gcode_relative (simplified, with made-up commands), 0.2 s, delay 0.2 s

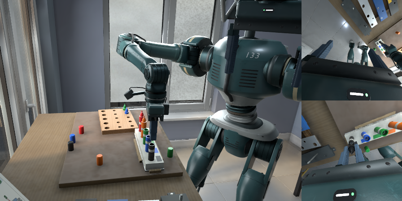R 443 -95 144, 1 0 -100, -66 -75 -1, 19. L 508 226 423, 0 0 -100, 0 -100 0, 110. Base. Camera 950 371 509, -68 -65 -34, -70 71 4

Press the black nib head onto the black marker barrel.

T1 G91 G1 X0.6 Y0.0 Z-10.3 A0.0 B0.0 C0.0 S12.4
